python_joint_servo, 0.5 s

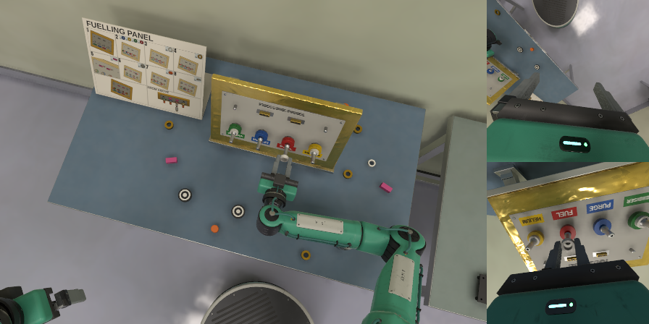R joints 28 44 -56 114 -25 -96 90, 597 -346 193, 73 -61 -31, 64 76 0, 26. L joints 152 46 -116 107 134 -99 55, 442 238 634, 0 0 -100, 0 100 0, 110. Torso joints 808. Base. Camera 371 -102 1324, 24 -11 -97, -42 -91 0
right.servo_j([0.492, 0.767, -0.975, 1.985, -0.438, -1.675, 1.575])
right.gripper.move(0.026)
left.servo_j([2.649, 0.805, -2.033, 1.867, 2.344, -1.733, 0.954])
left.gripper.move(0.110)
torso.move(0.808)
base.move(0.000, 0.000, 0.000)

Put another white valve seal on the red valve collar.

right.servo_j([0.517, 0.780, -0.961, 1.873, -0.403, -1.562, 1.600])
right.gripper.move(0.000)
left.servo_j([2.648, 0.805, -2.033, 1.869, 2.343, -1.732, 0.955])
